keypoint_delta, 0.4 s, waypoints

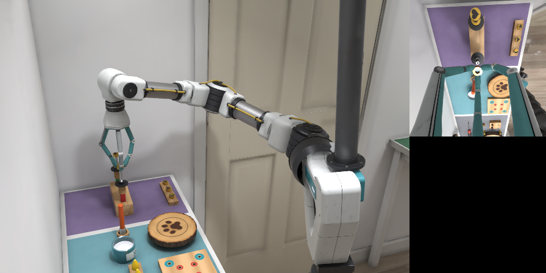R -275 667 1191, 0 100 0, 97 0 -23, 18, tips 0 -15 198, 12 8 199, -15 9 199. Base. Camera 1664, 1 42 91, 100 -2 0

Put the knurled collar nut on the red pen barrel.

R499505506513500495485500501t500514495i479489492m521488492 B501500500
